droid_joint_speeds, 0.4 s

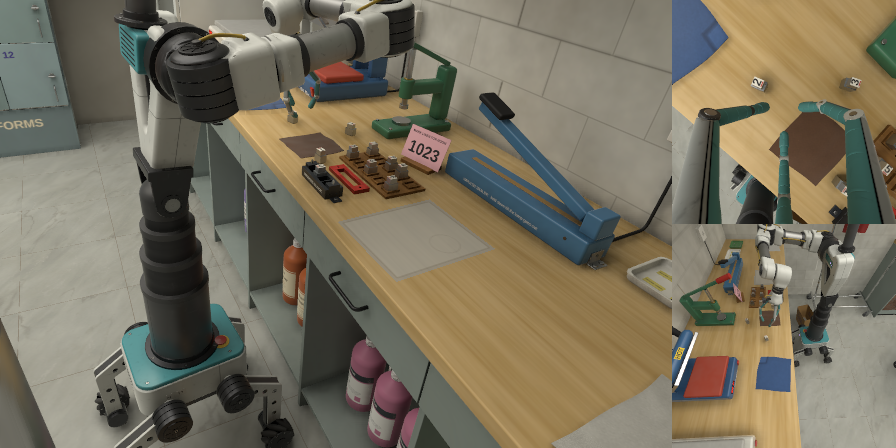R joints 106 2 -92 96 -99 78 -3, 464 220 940, 31 17 -94, 17 -98 -13, 51, tips 0 -32 200, 28 16 199, -28 16 199. Torso joints 291. Base. Camera -201 -948 1424, 49 68 -55, 84 -54 8

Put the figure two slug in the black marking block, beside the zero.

[0.05, -0.38, -0.07, -0.49, 0.03, 0.04, -1.06, 0.71, 0.000, 0.000, 0.000, 0.000, 0.000, 0.000, 0.000, 0.000, 0.000, 0.000, 0.000, 0.000, 0.000]
